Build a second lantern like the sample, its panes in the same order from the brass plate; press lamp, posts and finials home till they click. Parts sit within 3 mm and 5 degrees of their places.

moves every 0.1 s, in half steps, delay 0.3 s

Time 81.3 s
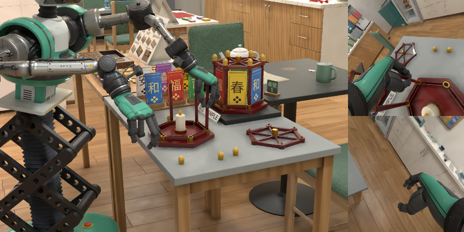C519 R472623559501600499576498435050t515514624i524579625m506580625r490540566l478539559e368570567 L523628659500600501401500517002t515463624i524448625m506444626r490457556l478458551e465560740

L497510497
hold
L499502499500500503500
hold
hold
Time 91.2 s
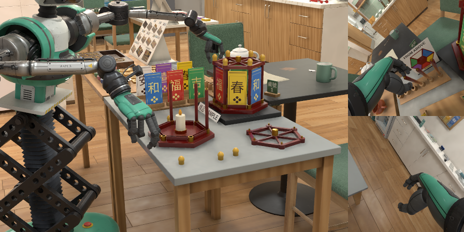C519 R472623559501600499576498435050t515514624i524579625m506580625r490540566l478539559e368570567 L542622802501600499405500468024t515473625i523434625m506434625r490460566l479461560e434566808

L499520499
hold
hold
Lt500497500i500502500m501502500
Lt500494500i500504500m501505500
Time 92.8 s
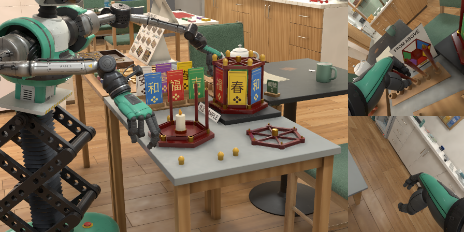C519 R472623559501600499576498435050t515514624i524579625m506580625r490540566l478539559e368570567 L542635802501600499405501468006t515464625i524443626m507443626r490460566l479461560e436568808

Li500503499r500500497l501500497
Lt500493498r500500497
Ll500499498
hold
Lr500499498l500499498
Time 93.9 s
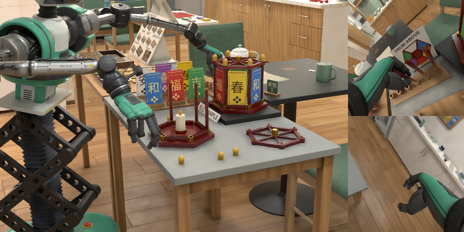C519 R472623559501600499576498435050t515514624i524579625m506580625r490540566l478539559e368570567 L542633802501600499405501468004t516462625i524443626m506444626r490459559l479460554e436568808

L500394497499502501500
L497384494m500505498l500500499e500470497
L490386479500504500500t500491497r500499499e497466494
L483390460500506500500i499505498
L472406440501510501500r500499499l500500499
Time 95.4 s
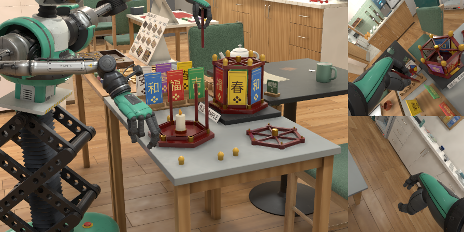C519 R472623559501600499576498435050t515514624i524579625m506580625r490540566l478539559e368570567 L526576769501600499401501486003t515462625i524443625m506444626r490457556l478459551e432554808

L450492392499518501500e516470476
L448494394499518501500
L448500394499518501500
L448504394499518501500
L450510392500518500500e527472462
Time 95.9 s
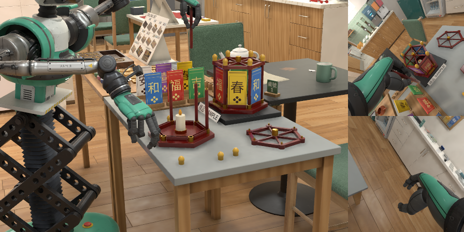C519 R472623559501600499576498435050t515514624i524579625m506580625r490540566l478539559e368570567 L513571743501600499400501500003t515462625i524443625m506444626r490457556l478459551e434549804

L448514394500518500500e527472459
L448518394499518501500e529474455
L450526395499518501500e531478449
L451532396499516501500e531478444
L451538399500516500500e531480441
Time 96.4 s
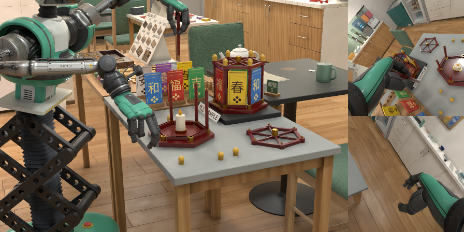C519 R472623559501600499576498435050t515514624i524579625m506580625r490540566l478539559e368570567 L500572716500600499401501516003t515462625i524443625m506444626r490457556l478459551e441542795

L451544402500516500500e533486437
L452552406499516499500e531492438
L455566412497514500500e533500434
L462578422499512501500e533508437
L468590433499510501500e531516441
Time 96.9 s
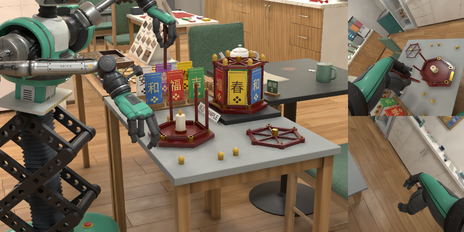C519 R472623559501600499576498435050t515514624i524579625m506580625r490540566l478539559e368570567 L486581688500600499405500531003t515462625i524443625m506444626r490457556l478459551e449537781

L476602453500508500500e531530452
L486610474499506499500e527536465
L493606490e523538475
L496598499e520538480
L499576501
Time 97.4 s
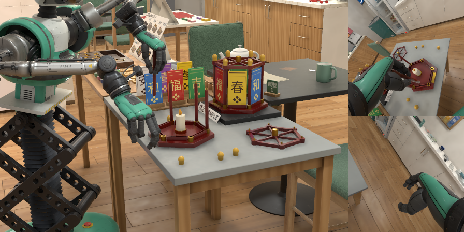C519 R472623559501600499576498435050t515514624i524579625m506580625r490540566l478539559e368570567 L477602669499600499409499541003t515462625i524443625m506444626r490457556l478459551e457540765

L500552500
L500530500
hold
hold
hold
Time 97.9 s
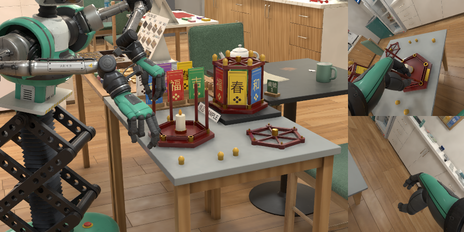C519 R472623559501600499576498435050t515514624i524579625m506580625r490540566l478539559e368570567 L476623668499600499409500542003t515462625i524443625m506444626r490457556l478459551e461548760

L499500501
hold
hold
L500498500
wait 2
L503504503
L504508504
L501510504
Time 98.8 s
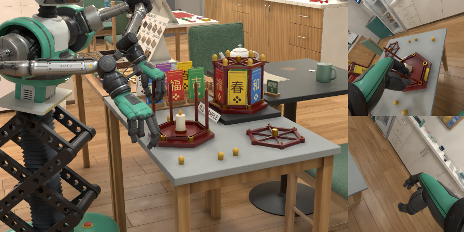C519 R472623559501600499576498435050t515514624i524579625m506580625r490540566l478539559e368570567 L476625668499600499409500542003t515462625i524443625m506444626r490457556l478459551e462549760

L500508503
L499508501
L500508500
L500510500
L500510500
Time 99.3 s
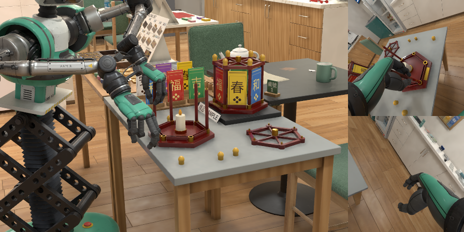C519 R472623559501600499576498435050t515514624i524579625m506580625r490540566l478539559e368570567 L476627668500600499409500542003t515462625i524443625m506444626r490457556l478459551e462550760

L497510497504500499500
L496508496506500497500
L496506496
L499502499501500499500
hold
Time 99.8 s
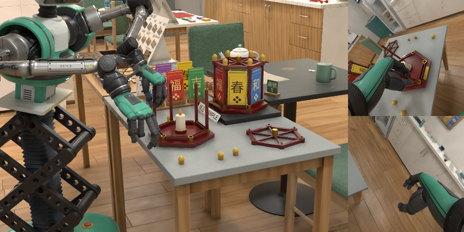C519 R472623559501600499576498435050t515514624i524579625m506580625r490540566l478539559e368570567 L476629668500600499409500542003t515462625i524443625m506444626r490457556l478459551e462551759

hold
hold
L500506500
L500514500e501502496
L499520501e501502493
L499518501
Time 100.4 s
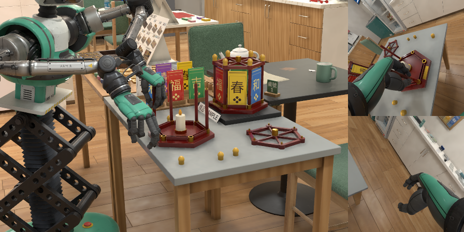C519 R472623559501600499576498435050t515514624i524579625m506580625r490540566l478539559e368570567 L476630668501600501409500542003t515462625i524443625m506444626r490457556l478459551e463551757

L499520501
L499524501
L500526500
L499526499
Lt504491497m500500501
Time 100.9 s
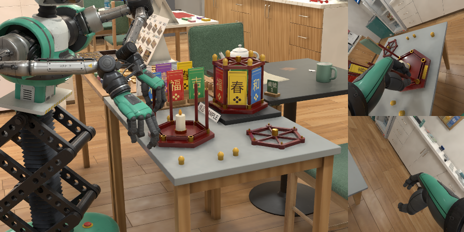C519 R472623559501600499576498435050t515514624i524579625m506580625r490540566l478539559e368570567 L476634668501600501409501542002t514461624i524443625m506446625r490457556l478459551e463552756

L499520501t503490497i499503499m500501500
hold
hold
L499510501t504487496i499504499m500502499
L499500501t504481494i498507498m500505498
L500494500t504479492i498509497m500506497
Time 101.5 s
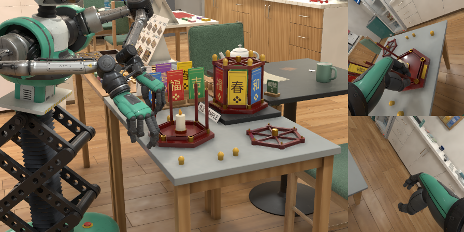C519 R472623559501600499576498435050t515514624i524579625m506580625r490540566l478539559e368570567 L476635668502600501409501542001t512462624i524444625m506448624r490457556l478459551e464554756

L500488500m500507496
Li498510496
hold
hold
Lt502490497i499505498m499504498
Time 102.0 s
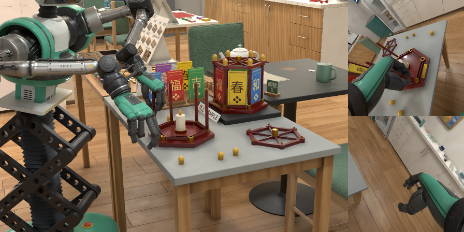C519 R472623559501600499576498435050t515514624i524579625m506580625r490540566l478539559e368570567 L476635668501600502409500542000t513460624i524443625m506448624r490457556l478459551e463553756

Lt499500500i500499500m500500501
Lt500501500m500499500
Lt500501500i500498500m501498500
Lt501501499i500498500m500497499
Lt501502500i500497500m500497500
Lt502509499i500492500m500489500r500501502l500500501
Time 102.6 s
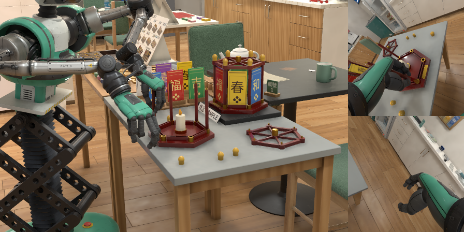C519 R472623559501600499576498435050t515514624i524579625m506580625r490540566l478539559e368570567 L476634668501600502409500542003t512463625i525442625m506448625r490457556l478459551e463553756

Lt502510500i499492500m500486501r500502506l501502505
Lt501507500i499496500r500500505l501501504
Lm500496501r500501503
Lm500501500r500500502l500500502
Lt501500500r500500502
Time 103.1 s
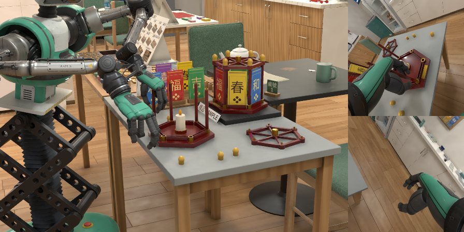C519 R472623559501600499576498435050t515514624i524579625m506580625r490540566l478539559e368570567 L476634668501600501409500542023t514472624i524433625m507434625r490459560l478460554e463553757

Lm500501500r500500502
Lr500500502l500500502
hold
L500498500r500500502
L500490500r500501501l501500501
L500484500r500501501
L500484500
L500488500l500501501
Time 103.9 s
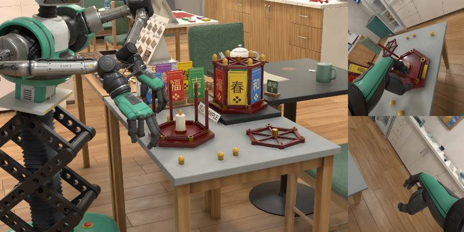C519 R472623559501600499576498435050t515514624i524579625m506580625r490540566l478539559e368570567 L476634668501600501409500542025t515473624i524433625m506433625r490459565l478460558e463553757

L503492503
L504496504
hold
hold
hold
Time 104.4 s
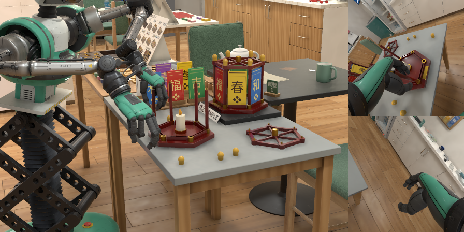C519 R472623559501600499576498435050t515514624i524579625m506580625r490540566l478539559e368570567 L476631668501600501409500542025t515473624i524433625m506433625r490460566l479461560e463552757

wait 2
L499500499
L497500497t500497500i500503500m500503500
Lt500495500i500505500m500505500
L499498499t500495500i500505500m500505500
Lt500495500i500505500m500505500
Lt500496500i500505500m500505500
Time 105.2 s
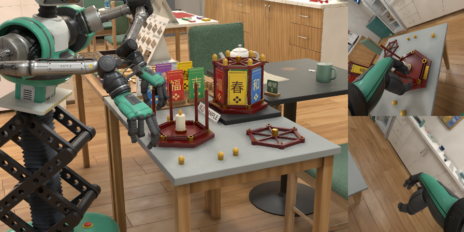C519 R472623559501600499576498435050t515514624i524579625m506580625r490540566l478539559e368570567 L476631668501600501409500542023t515472624i524434625m506434625r490460566l478461560e463552758

Lt500496500i500505500m500505500
Lt500495500i500506500m500505500
Lt500495500m500505500
Lt500500499i500500499m500505500
Lt500496499i499504499m500501499
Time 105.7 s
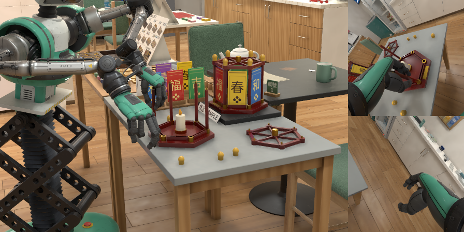C519 R472623559501600499576498435050t515514624i524579625m506580625r490540566l478539559e368570567 L476630668501600501409500542009t515466624i524441626m506442625r490460566l478461560e463552757

Lt501491497i499506498m499503498r500500498l501499498
Lt500492498m499502498r500500497
Lr500500497l501500497
Li498504498r500500497l500500497
Lt501493498r500500497
Lr500500497l500500498
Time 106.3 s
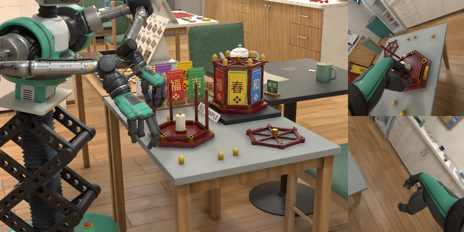C519 R472623559501600499576498435050t515514624i524579625m506580625r490540566l478539559e368570567 L476630668501600501409500542004t515464625i524444626m506446625r490460565l479461559e463552757

Li499505499r500499498l500499498
Lr500499498
L500500500i499506498l500499498
L499500499t501492498r499499498
hold
Lr500499499
Lt501492497r500499499l500499499
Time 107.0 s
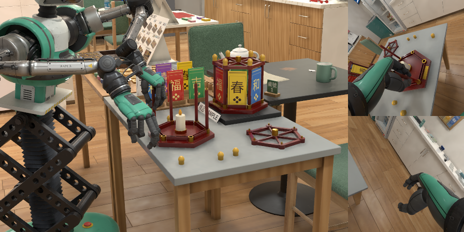C519 R472623559501600499576498435050t515514624i524579625m506580625r490540566l478539559e368570567 L476631668501600501409500542003t515463624i524444626m506446625r490459559l478459553e463552757

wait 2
Lt501491497i498506498
Lr500499499
Ll500500499
hold
L500500500
L500506500e499494493
L500514500e500498492
L500520500e503508494
L500526500e506516497
L500526500e504512493
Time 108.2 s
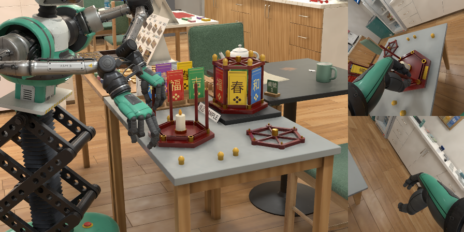C519 R472623559501600499576498435050t515514624i524579625m506580625r490540566l478539559e368570567 L476631668501600501409500542003t514463624i523445626m506446624r490457556l478458551e463551757

L500526500e504514493
L499524499t504491498i499507498e504514493
L499524501e504514496
Le503510494
L499522501t503490497i499504498m500502499
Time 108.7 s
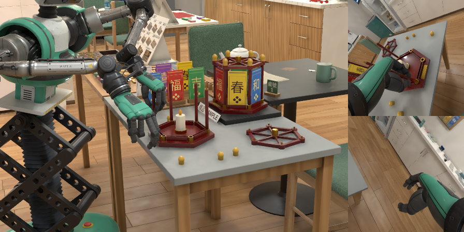C519 R472623559501600499576498435050t515514624i524579625m506580625r490540566l478539559e368570567 L476635668501600501409500542002t513463624i523445626m506447624r490457556l478458551e463553756

hold
hold
hold
L499524501
L499528501
hold
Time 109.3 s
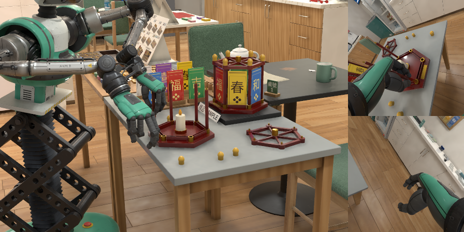C519 R472623559501600499576498435050t515514624i524579625m506580625r490540566l478539559e368570567 L476636667501600501409501542002t513464624i524446625m506447624r490457556l478458551e464554755

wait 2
L497516503t503485495i499506498m500503499
L497504503t504479493i498509497m500506498
L499496501t504479492m500506497
L497490500i497510496m500507496
L499490499
Lt503487496i498508497m500504499
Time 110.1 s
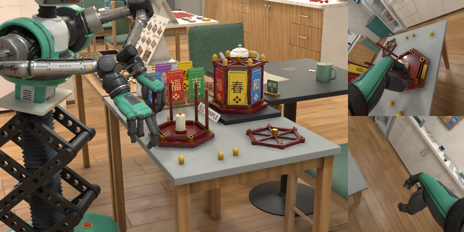C519 R472623559501600499576498435050t515514624i524579625m506580625r490540566l478539559e368570567 L476636668501600501409500542002t513463624i524446625m506448624r490457556l478458551e464554756

Lt503485495i498510496m500504498
Lt503483494i497511496m500505497
Lt503480492i497511495m500507496
hold
Li497512495m499508496
Lt502490497i498506498m499504498
Lt500501500i499500500m500499500
Li499498500
Lt500501500i500498500m501498500
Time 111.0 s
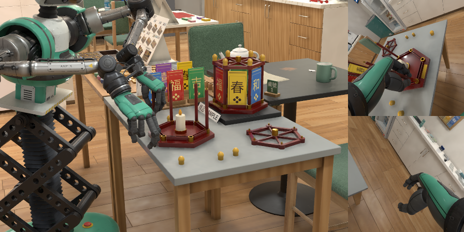C519 R472623559501600499576498435050t515514624i524579625m506580625r490540566l478539559e368570567 L476635668501600502409500542000t513462624i525446625m506449624r490457556l478458551e463553756

Lt500501500i500498500m500498500
Lt501502500i500497500m500498500
Lt501508500i500491500m500490500r500502503l501501503
L499500501t502508500i500491500m500487500r500501503l500501503
Lt501505500i499493500r500502507l501502506
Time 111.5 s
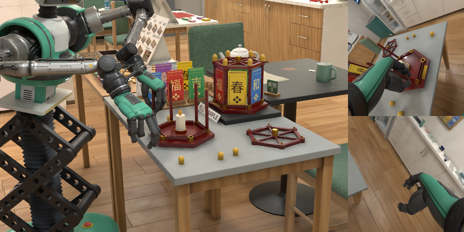C519 R472623559501600499576498435050t515514624i524579625m506580625r490540566l478539559e368570567 L476634668501600501409500542007t513466625i525443626m506445625r490457556l478458551e463553756

Lm500497500r500501505l500501503
Lr500500503l500500503
Lr500500502l500500502
Lr500500502
hold
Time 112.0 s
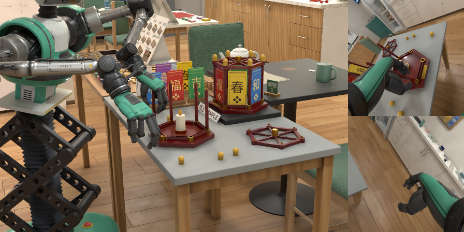C519 R472623559501600499576498435050t515514624i524579625m506580625r490540566l478539559e368570567 L476634668501600501409500542025t515473625i524433626m506433625r490459563l478460557e463553756

Lr500501501l501500501
Lr500501501
hold
L500496500l500501501
L500480500
L500458500
L500428500e484458513
L500406500
L500396500
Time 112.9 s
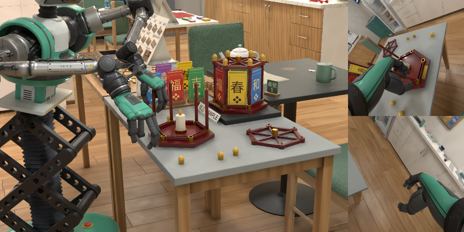C519 R472623559501600499576498435050t515514624i524579625m506580625r490540566l478539559e368570567 L476632668501600501409500542025t515473625i524433626m506433625r490460566l479461560e463553756

L501402501
L507418510500498500500
L515438524500496500500e481476530
L528456551500492500500e480488548
L541464572500488500500e476494566
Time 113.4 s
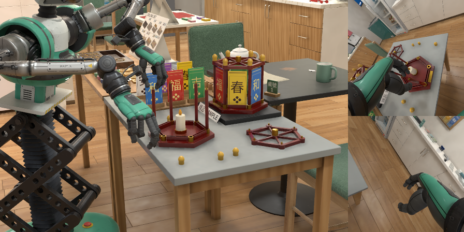C519 R472623559501600499576498435050t515514624i524579625m506580625r490540566l478539559e368570567 L476609668501600501409501542025t515473625i524433626m506433625r490460566l479461560e459543761

L550474594500484500500e474510579
L556478602500482500500e468512582
L557486606500480500500e467520580
L559486605500480500500e464520575
L560490606500482500500e464524566
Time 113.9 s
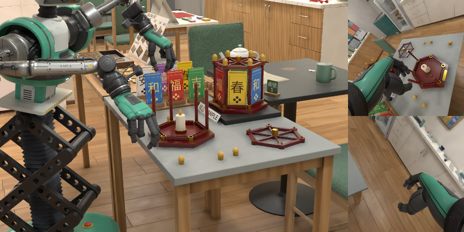C519 R472623559501600499576498435050t515514624i524579625m506580625r490540566l478539559e368570567 L485599684501600501406501533025t515473625i524433626m506433625r490460566l479461560e454540775

L560490606500482500500
L559494608500480500500
L557496606500480500500
L559498605500482500500e469524539
L559498605500482500500e470522535
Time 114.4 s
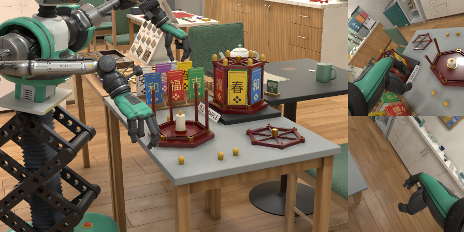C519 R472623559501600499576498435050t515514624i524579625m506580625r490540566l478539559e368570567 L500596710501600500402501517025t515473625i524433626m506433625r490460566l479461560e445546793

L559498605500482500500e476520527
L559498605500480500500e479520524
L560502606501480499500e482514518
L559504608501480499500
L559504608501482499500
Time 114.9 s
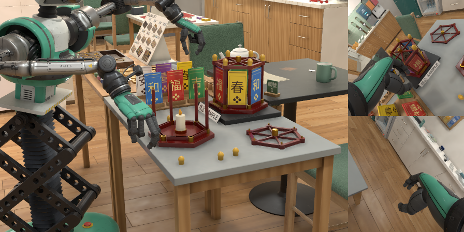C519 R472623559501600499576498435050t515514624i524579625m506580625r490540566l478539559e368570567 L515596737500600499400500501025t515473625i524433626m506433625r490460566l479461560e437553804

L559506605500482500500
L559508605499482499500
L559514605500480500500e507504496
L557518604501480499500e511500492
L555520598501482499500e518502487
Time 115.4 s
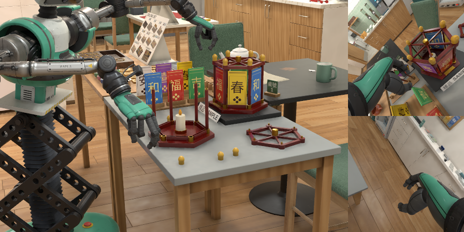C519 R472623559501600499576498435050t515514624i524579625m506580625r490540566l478539559e367571567 L529597761500600499401500486025t515473625i524433626m506433625r490460566l479461560e435557807

L548526585500486497500e518504487
L538530567500488497500e520508489
L522532540e513508493
L510530516501496499500
L500520503
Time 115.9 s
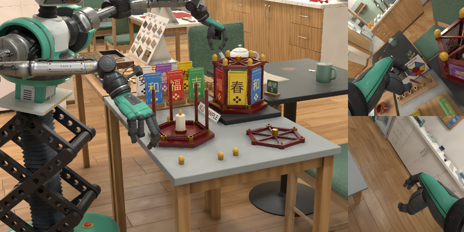C519 R472623559501600499576498435050t515514624i524579625m506580625r490540566l478539559e368570567 L544602787501600498404500470025t515473625i524433626m506433625r490460566l479461560e438558804

L500506497500500500500
hold
hold
hold
L496518501
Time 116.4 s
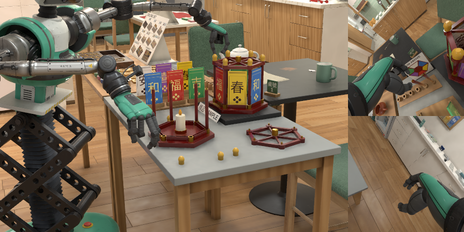C519 R472623559501600499576498435050t515514624i524579625m506580625r490540566l478539559e368570567 L546608791501600499405500468025t515473625i524433626m506433625r490460566l479461560e440559804

L493540501501500499500
L493572501
L497590500
L500596500
L500588500e509516494
L499564499
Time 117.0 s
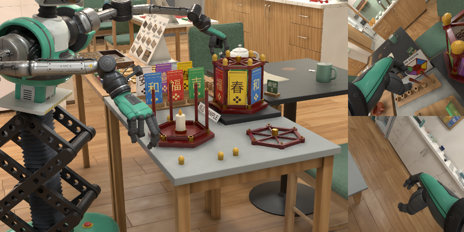C519 R472623559501600499576498435050t515514624i524579625m506580625r490540566l478539559e368570567 L546615791501600499405501468025t515473625i524433626m506433625r490460566l479461560e439561804

L497540500
L499520501
hold
hold
Lt500496500i500503500m500502501
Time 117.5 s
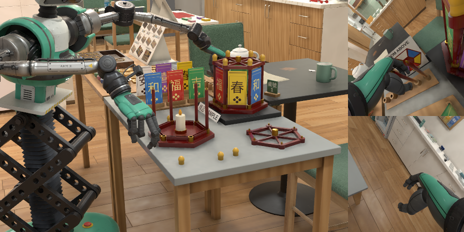C519 R472623559501600499576498435050t515514624i524579625m506580625r490540566l478539559e368570567 L546633790501600499405501468025t515473625i524433626m506433625r490460566l479461560e441566803

Lt500494500i500506500m500504501
Lt500494500m500505500
Lt500494500i500506500m500506500
Lt500495500i500506500m500506500
Lt500495500i500506500m500506500
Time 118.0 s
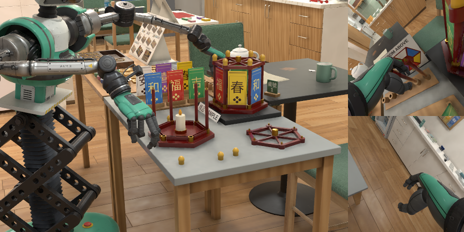C519 R472623559501600499576498435050t515514624i524579625m506580625r490540566l478539559e368570567 L546635791501600499405501468019t515470625i524436626m506435626r490460566l479461560e441566803

Lt500495500i500506500m500506500
Lt500498499i500502499m500502499
Lt501494497i499503498m500502498l500499499
Lt501489496i499504498m500504497r500500497l501500497
Ll501500497
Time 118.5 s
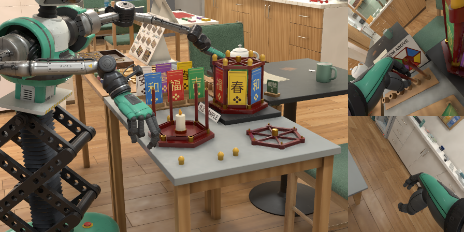C519 R472623559501600499576498435050t515514624i524579625m506580625r490540566l478539559e368570567 L546635791501600499405501468006t515464625i524443626m506443626r490460566l479461560e441566803

Lr500500497l501499497
Li499505498r500500497l501500497
Lt501491497r500500497l500500498
Lr500500497l500500498
hold
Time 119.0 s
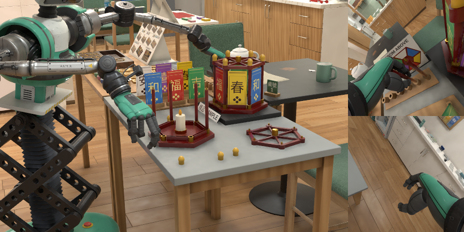C519 R472623559501600499576498435050t515514624i524579625m506580625r490540566l478539559e368570567 L546635791501600499405501468004t515462624i524444626m507444625r490460563l479461557e441566803

L500488500r500499497l500499498
L500470500
L500450500
L500438500r499499499l500499499
L501424499
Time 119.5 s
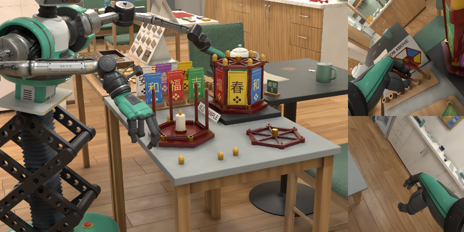C519 R472623559501600499576498435050t515514624i524579625m506580625r490540566l478539559e368570567 L546633791501600499405501468003t515463624i524445625m507444625r490460558l479460553e441566803

L501408499
L500392497r500499499l500499499e497470500
L499382493e499464493
L496380482500502500500e500464492
L492388463500506500500r500498499e503466489
